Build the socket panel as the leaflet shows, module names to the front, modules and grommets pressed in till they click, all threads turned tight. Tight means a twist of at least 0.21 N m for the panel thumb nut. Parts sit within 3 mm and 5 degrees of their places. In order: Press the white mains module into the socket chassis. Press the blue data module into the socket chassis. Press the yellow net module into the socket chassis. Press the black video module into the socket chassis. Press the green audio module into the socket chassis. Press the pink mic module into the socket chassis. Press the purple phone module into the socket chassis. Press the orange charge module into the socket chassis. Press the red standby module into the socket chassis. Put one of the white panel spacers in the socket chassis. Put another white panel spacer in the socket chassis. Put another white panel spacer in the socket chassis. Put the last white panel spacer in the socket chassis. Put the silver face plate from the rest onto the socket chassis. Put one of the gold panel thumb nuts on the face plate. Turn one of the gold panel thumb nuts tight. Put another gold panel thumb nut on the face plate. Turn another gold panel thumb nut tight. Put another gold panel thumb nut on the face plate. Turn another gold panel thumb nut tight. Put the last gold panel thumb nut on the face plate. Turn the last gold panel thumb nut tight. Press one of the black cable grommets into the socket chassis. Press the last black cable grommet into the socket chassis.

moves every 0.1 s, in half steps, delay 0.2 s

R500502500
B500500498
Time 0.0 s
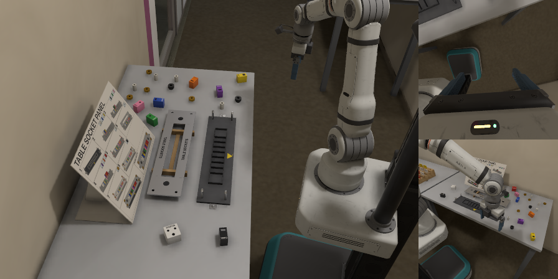C543 R589729595500600501530499596110e609628514

B500500492
B500500483
B500500470
R502502500 B500500459
B500500447
R502502500 B500500437
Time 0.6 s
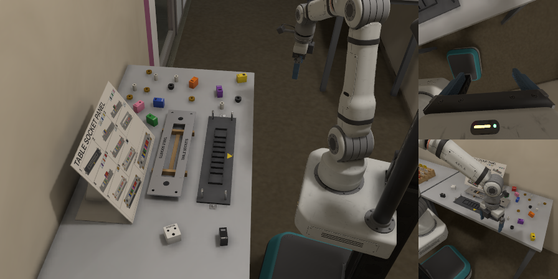C543 R592729596500600501533499595110e610628515

B500500427
B501500418
R502502500 B501500409
B501499401
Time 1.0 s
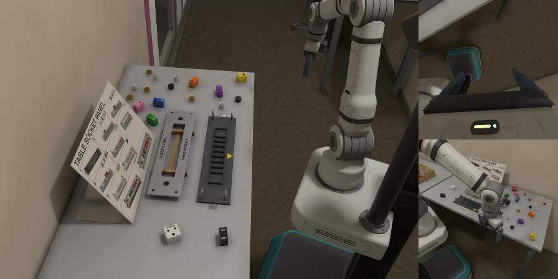C543 R607729599500600501544499590110e615628517

B500500393
B500499388
R502502500500502500500 B501497382
B500499377
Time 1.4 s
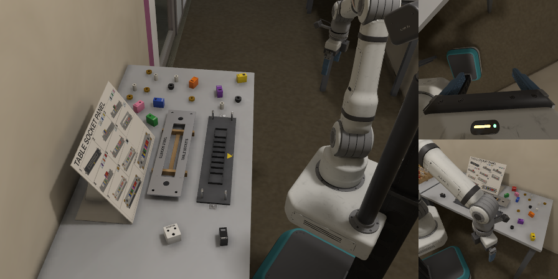C543 R630729601500600501561499580110e622628519

B500499377
B501496376
B501497376
B498500379
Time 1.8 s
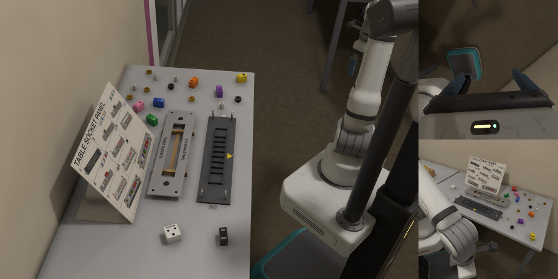C543 R659729597500600501579499561110e631628521

B499496384
B500494390
B498498398
R493494489 B499497401
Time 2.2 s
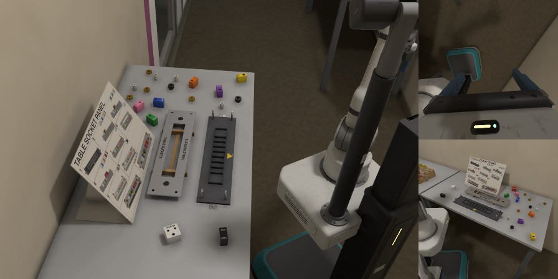C543 R688729587500600501592499539110e640628519

B502492413
B499497428
R491496495 B498498433
B499495440
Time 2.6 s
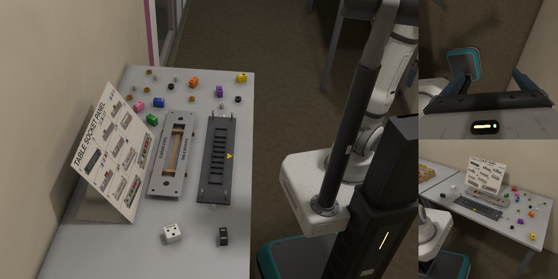C543 R710730572500600500598500518110e647628516

B497496446
R498502498500498500500 B496497453
B497495462
R503506504 B498495471
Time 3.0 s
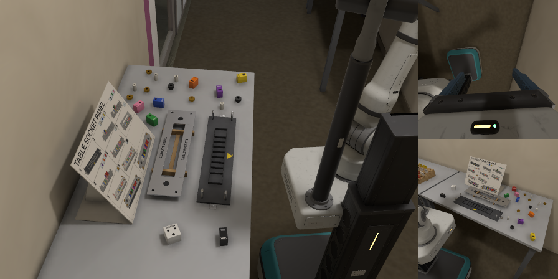C543 R718729561500600500600500505110e650628514

B499495482
R494498499 B503495498
B508495517
B513496540
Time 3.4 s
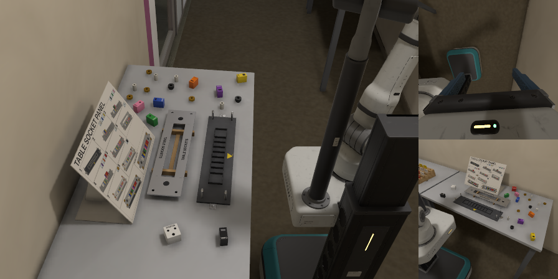C543 R722729556501600501600499501110e652628513

R500502502 B518496565
R498502502 B522498587
R498504504 B525499603
B527499614
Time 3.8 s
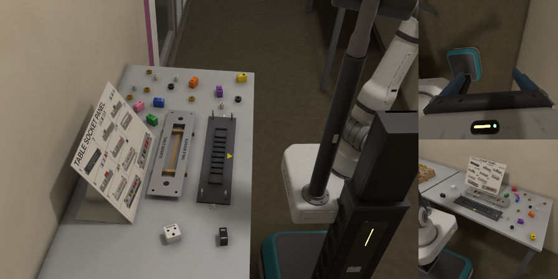C543 R718729567500600501600500506110e649628522

R500502502 B526500618
R500502502500498500500 B525501616
R498502502 B521502608
R502502496500500500500 B517503593
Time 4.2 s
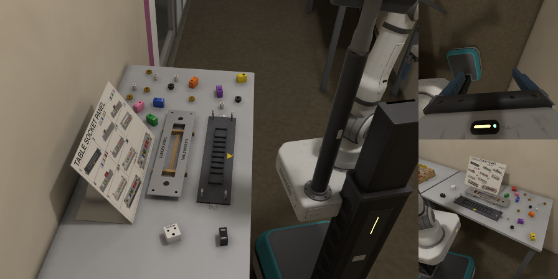C543 R700729594500600501597500525110e641628536

B513505570
B506506544
R504502498 B502506526
R504502497 B501507515
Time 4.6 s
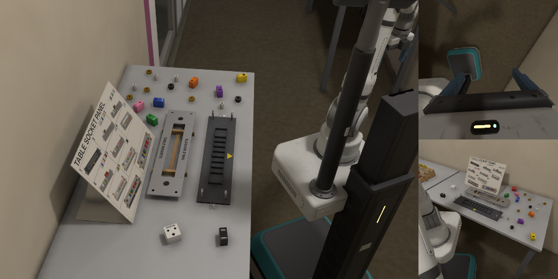C543 R681729612500600501591499542110e635628543

B502508512
R500502500 B502507511
B502507511
B503508512
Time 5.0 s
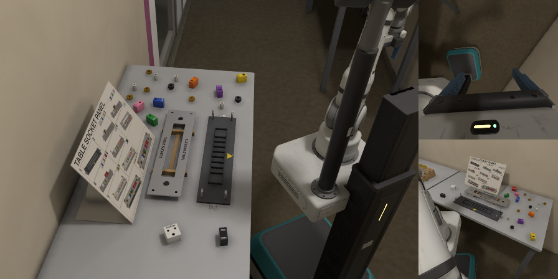C543 R678729614500600501590499545110e634628544

R500502500 B504508513
B505508515
B506508516
B507508518
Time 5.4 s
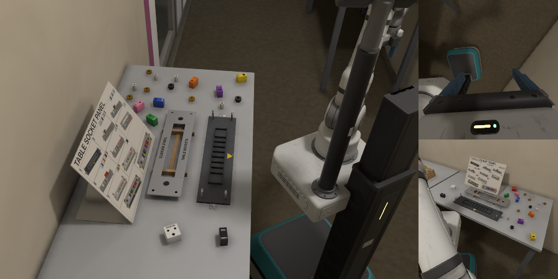C543 R676729615500600501588499547110e633628545

B507508518
B507508518
B508508519
B508508521
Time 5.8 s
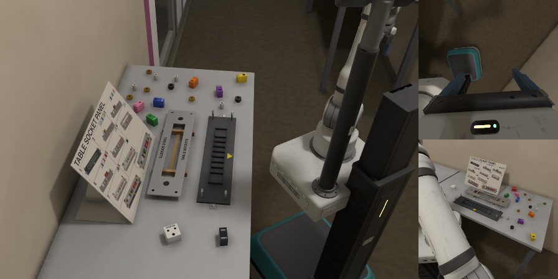C543 R670729619500600501586499550110e630628547

B508508521
R500502500 B508508521
B509508520
B508508521
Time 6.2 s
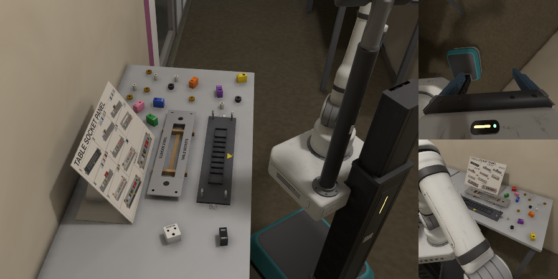C543 R663729624500600501584499555110e626628550

B508508521
B508508521
B508508521
B507508519
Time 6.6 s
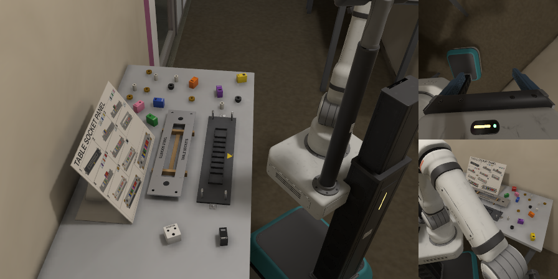C543 R655729628500600501581499559110e623628553

B507508519
R502502498 B507508518
B506508516
R502502500 B506508516
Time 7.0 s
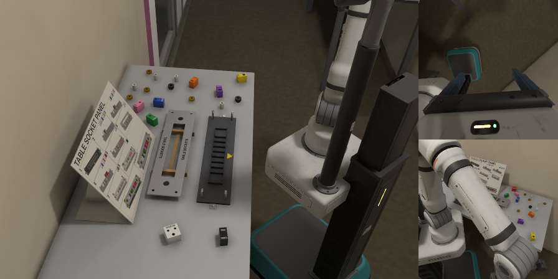C543 R647729632500600501577499563110e619628555

B506509516
B505508515
B504508512
B504509512
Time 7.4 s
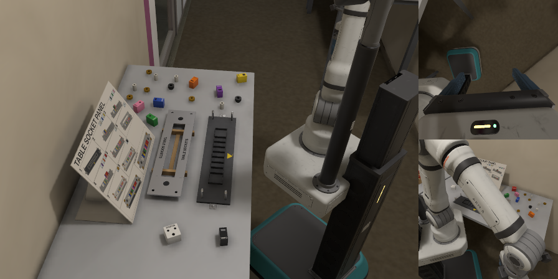C543 R641729635500600501575499566110e616628557

B503509511
B502508509
B502509508
B501509507
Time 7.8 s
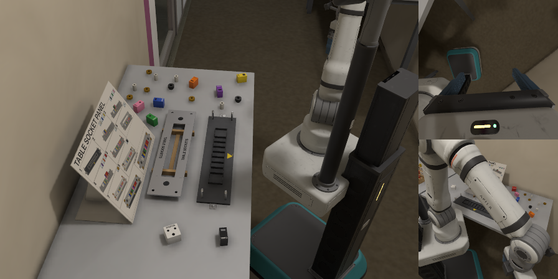C543 R637729637500600501573499568110e615628558

hold
hold
hold
hold
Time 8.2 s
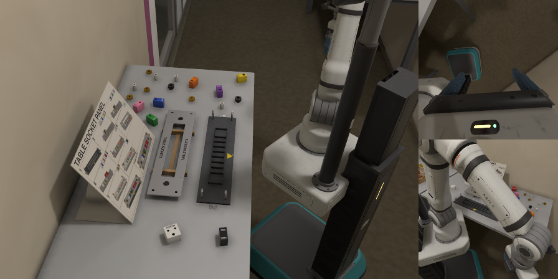C543 R636729638500600501572499569110e614628558

hold
hold
B500500500
hold
hold
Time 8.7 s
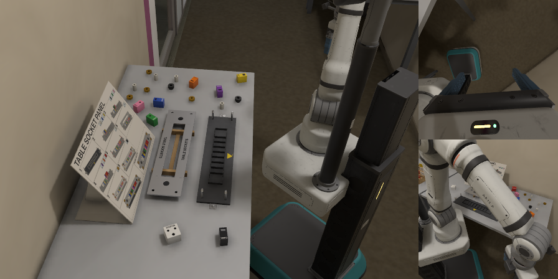C543 R636729638500600501572499569110e614628558

hold
hold
hold
hold
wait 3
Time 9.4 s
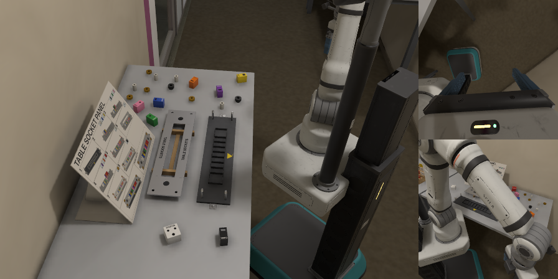C543 R636729638500600501572499569110e614628558

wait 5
B500500503
B500500514
B500500533
R498502500 B500500554
B500500572
R498502500 B499500585
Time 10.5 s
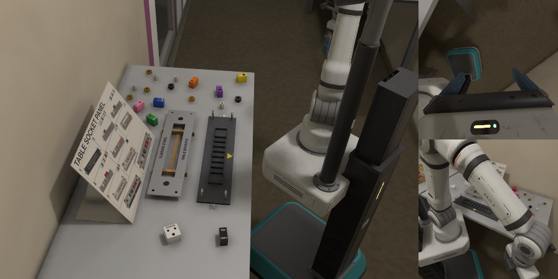C543 R632729638500600501570499571110e612628558

B499500589
R498502500 B499500585
B500501571
R498502500 B500500550
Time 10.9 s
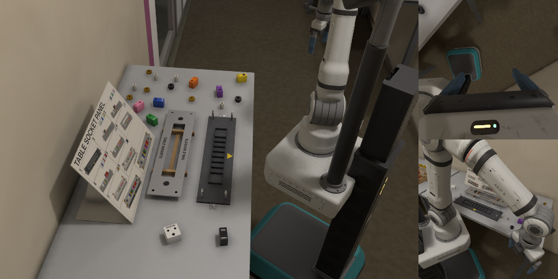C543 R613729639500600501558500582110e606628557

B501501536
B505501535
R500502500 B510501547
B515501562
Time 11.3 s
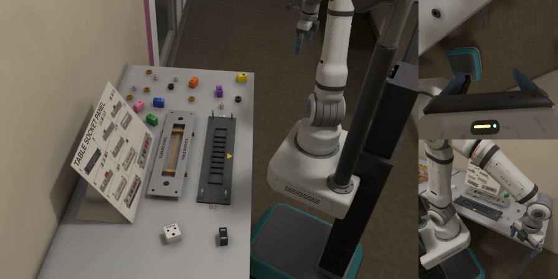C543 R601729639500600501549499587110e602628556

B518501575
R496502500 B520501582
B519501585
B517502579
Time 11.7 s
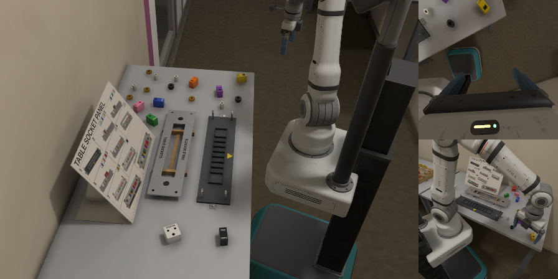C543 R579729638500600501537499593110e591628556

B512502567
B507503547
R504502502
hold
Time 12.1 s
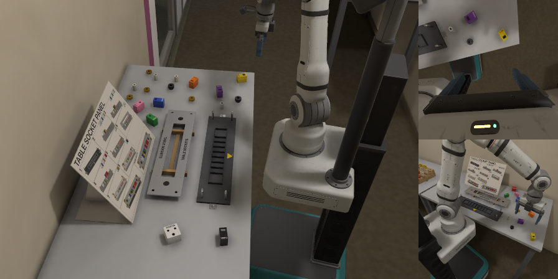C543 R554729634500600501521499598110e580628555

R504502502
hold
hold
hold
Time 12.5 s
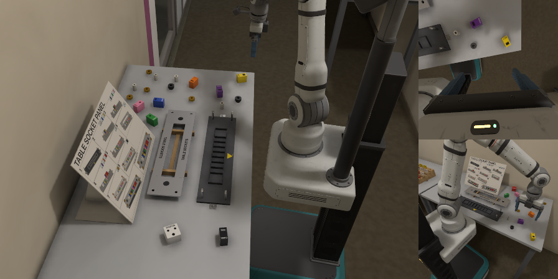C543 R552729633500600501519499598110e580628556

R494504483500498500460 B500500500
R484506462500498500460
R470512428500496500460
R462518401500492500464
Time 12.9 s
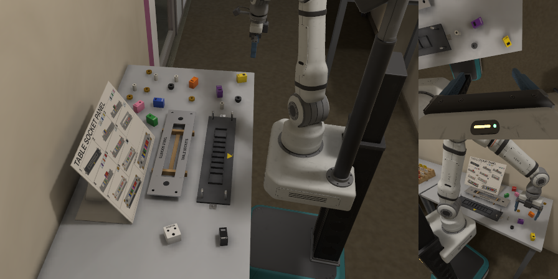C543 R550730630500600501518499598100e580628553

R456520382500490500500
R451522375500492500500
R449524375498492500500
R451526373498490500500
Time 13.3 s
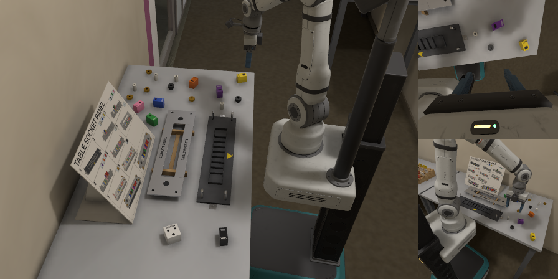C543 R542733608500600501513499599064e583625540

R451526373498490502500
R451526373500490502500
R449526373498490502500
R449526373498490500500
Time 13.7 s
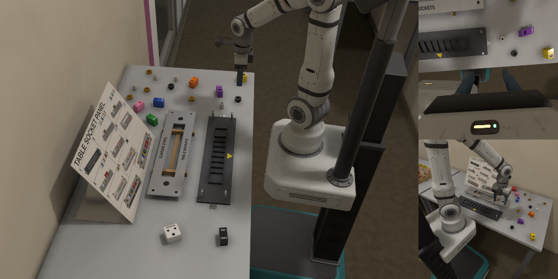C543 R532738582500600501506499600064e587624532

R449528373498492500500
R449528373498492502500
R449528373498490502500
R449528373498490502500
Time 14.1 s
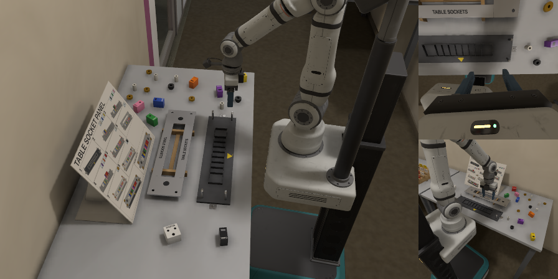C543 R521743556500600501500499600064e587624530

R449530373498490500500
R449530373498490500500
R447530373498490502500
R447530373498490502500
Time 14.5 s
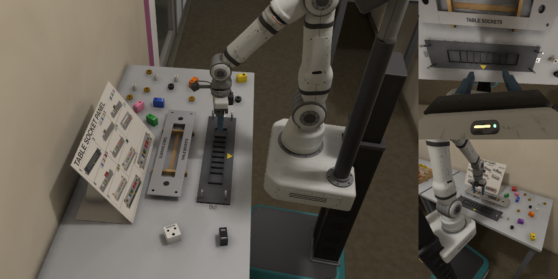C543 R511749530500600501493499600064e577625529

R449530373498490500500
R449532373498490500500
R447532373498490500500
R447532373498490502500
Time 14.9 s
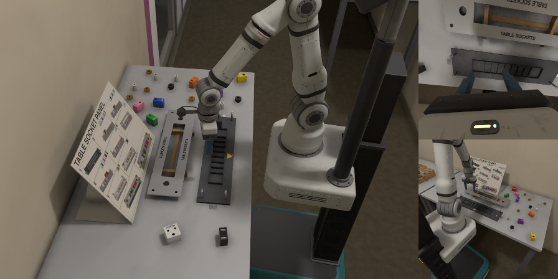C543 R501755504500600501486499599064e562629521

R447534373498488502500
R449534373498488500500
R449536373498488500500
R447536375498488500500
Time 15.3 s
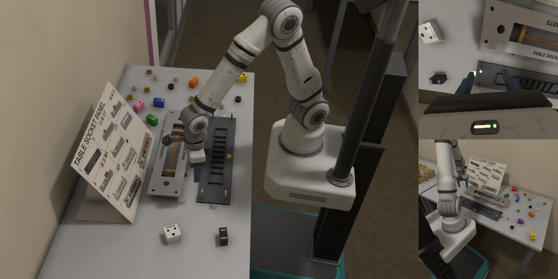C543 R491761478500600500478500598064e548636508

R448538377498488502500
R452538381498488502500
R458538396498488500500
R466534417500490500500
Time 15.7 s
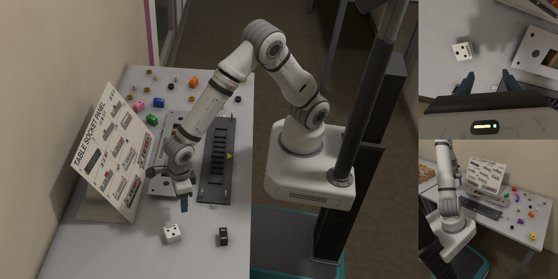C543 R481768453499600500470500595064e537647493

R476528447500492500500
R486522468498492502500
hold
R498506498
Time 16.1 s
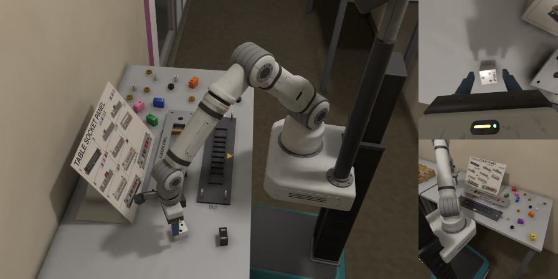C543 R476773440500600500463500593064e532655485

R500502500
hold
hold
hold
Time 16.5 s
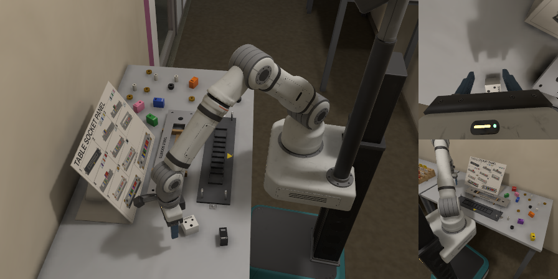C543 R476774440499600499463501593064e532656485

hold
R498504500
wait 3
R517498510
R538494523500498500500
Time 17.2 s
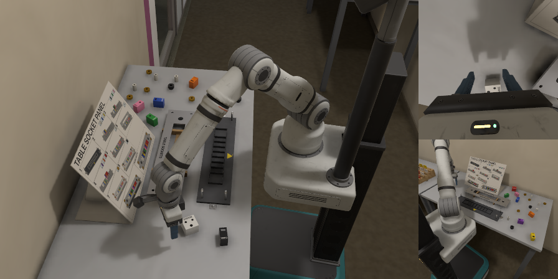C543 R476774440499600499463501593064e532656484

R558492533500496500500
R568494538502494500500
R555504531502494498500
R532510518
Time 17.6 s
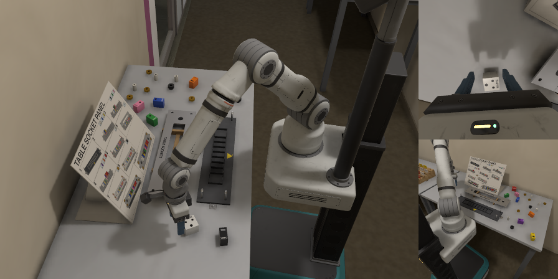C543 R484773445499600499461501592064e538649488

R511512507
hold
hold
hold
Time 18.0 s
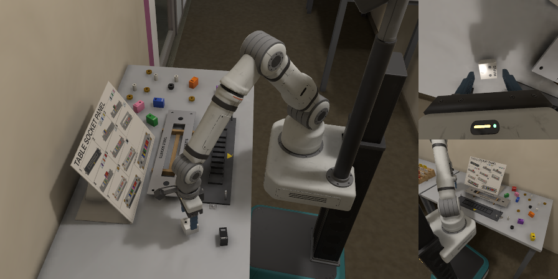C543 R490774448500600500459500591064e539648489

R500516500
R502530500
R502538500
R500534498498498502460
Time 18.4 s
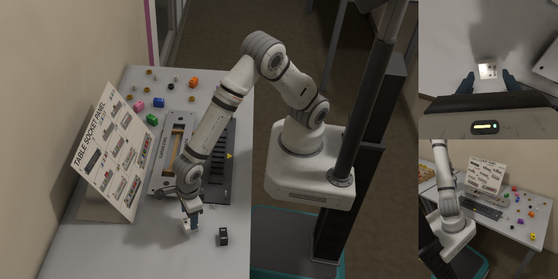C543 R490775448500600500459500591064e538649488

R500524500498498502460
R500516500500500500460
R500508500500500500460
R500504500500500500460
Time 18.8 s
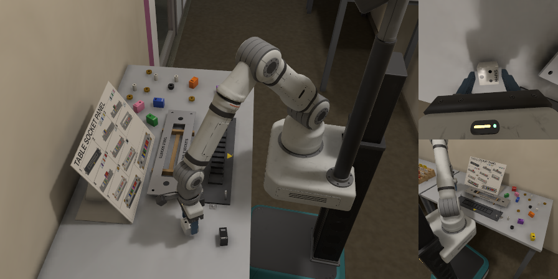C543 R490781448499600499458500591052e536652486

R500502500500500500490
R500502500500500500490
R500502500500500500490
hold
hold
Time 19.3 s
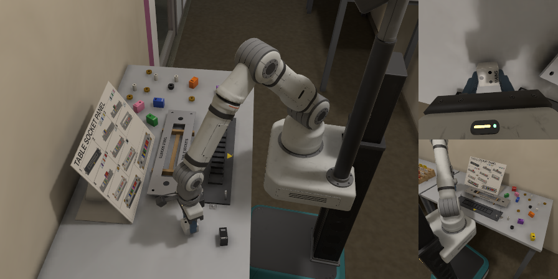C543 R490782448500600500459500591044e536652486

hold
R500484500500504500500
R503464504500514500500
R513444526500542500500
R522438551500572500500
R531444576500592500500
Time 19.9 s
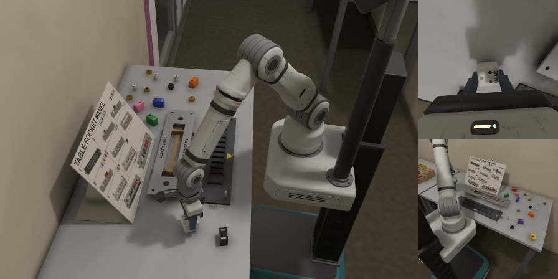C543 R491775450499600499471500596044e539648489

R537458591500598498500
R540474600500600498500
R542484604500602500500
R542494604502602500500
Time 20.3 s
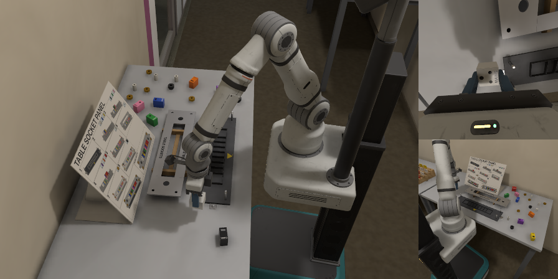C543 R498766468500600499537501593044e548637502

R542500604502602500500
R541506598500600498500
R537512591500596500500
R530518572502582500500
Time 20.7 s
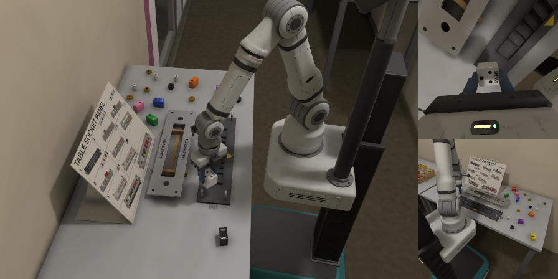C543 R506765489499600499589501545044e556632513

R520522551502566500500
R511520527500546500500
R505516513500530500500
R502508504500514500500
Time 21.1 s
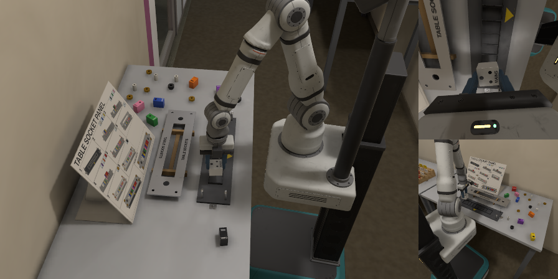C543 R511769500499600499600501497044e556631517

hold
hold
hold
R500516498
